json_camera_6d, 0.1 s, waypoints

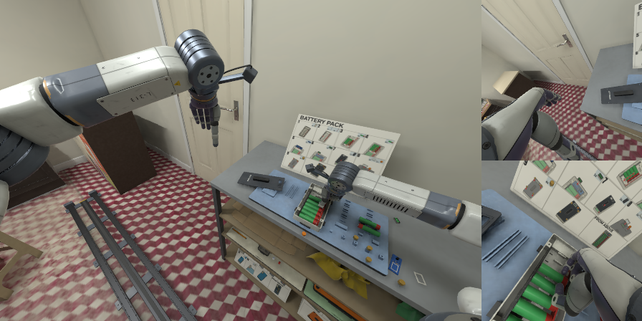R 338 178 668, -14 87 48, 59 -32 74, 10, tips 18 29 107, 18 62 109, 7 44 63, -10 43 56, -22 42 51. L -83 -83 490, 0 81 58, 23 57 -79, 96, tips 15 12 123, 21 -106 124, 4 -106 125, -13 -107 122, -28 -104 102. Base. Camera 559, 0 -81 -58
{"right": {"position": [0.338, 0.178, 0.668], "rotation": [-0.797, -0.386, 0.465, 0.588, -0.319, 0.743], "gripper": 0.010, "thumb": [0.018, 0.029, 0.107], "index": [0.018, 0.062, 0.109], "middle": [0.007, 0.044, 0.063], "ring": [-0.010, 0.043, 0.056], "little": [-0.022, 0.042, 0.051]}, "left": {"position": [-0.083, -0.083, 0.490], "rotation": [0.974, -0.132, 0.184, 0.226, 0.568, -0.792], "gripper": 0.096, "thumb": [0.015, 0.012, 0.123], "index": [0.021, -0.106, 0.124], "middle": [0.004, -0.106, 0.125], "ring": [-0.013, -0.107, 0.122], "little": [-0.028, -0.104, 0.102]}, "base": [0.000, 0.000, 0.000]}

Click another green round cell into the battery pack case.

{"right": {"position": [0.337, 0.178, 0.668], "rotation": [-0.792, -0.393, 0.467, 0.591, -0.305, 0.747], "gripper": 0.011, "thumb": [0.018, 0.028, 0.107], "index": [0.017, 0.063, 0.109], "middle": [0.007, 0.044, 0.063], "ring": [-0.010, 0.043, 0.056], "little": [-0.021, 0.041, 0.052]}, "left": {"position": [-0.083, -0.083, 0.490], "rotation": [0.974, -0.132, 0.184, 0.226, 0.568, -0.792], "gripper": 0.096, "thumb": [0.015, 0.012, 0.123], "index": [0.021, -0.106, 0.124], "middle": [0.004, -0.106, 0.125], "ring": [-0.013, -0.107, 0.122], "little": [-0.028, -0.104, 0.102]}, "base": [0.000, 0.000, -0.001]}
